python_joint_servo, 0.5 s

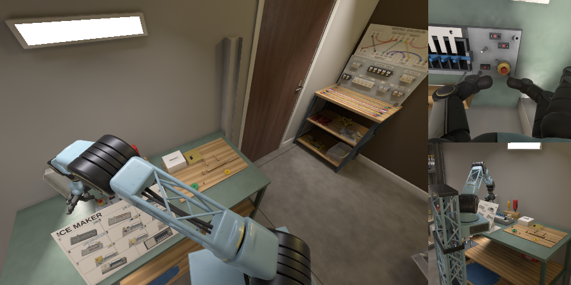R joints -55 61 -7 62 6 56 -61, 597 682 119, 1 0 -100, -34 94 -1, 27, tips 0 -26 158, 30 125 157, 0 24 160, -30 125 157. Torso joints 632. Base. Camera 20 185 928, 71 -17 -69, -24 -97 0
arm.servo_j([-0.963, 1.069, -0.114, 1.090, 0.109, 0.982, -1.070])
arm.gripper.move(0.027)
arm.move_thumb(0.000, -0.026, 0.158)
arm.move_index(0.030, 0.125, 0.157)
arm.move_middle(0.000, 0.024, 0.160)
arm.move_ring(-0.030, 0.125, 0.157)
torso.move(0.632)
base.move(0.000, 0.000, 0.000)

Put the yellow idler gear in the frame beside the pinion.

arm.servo_j([-0.831, 0.906, -0.105, 1.395, 0.100, 0.840, -1.219])
arm.gripper.move(0.040)
arm.move_thumb(0.000, -0.033, 0.158)
arm.move_middle(0.000, 0.030, 0.160)
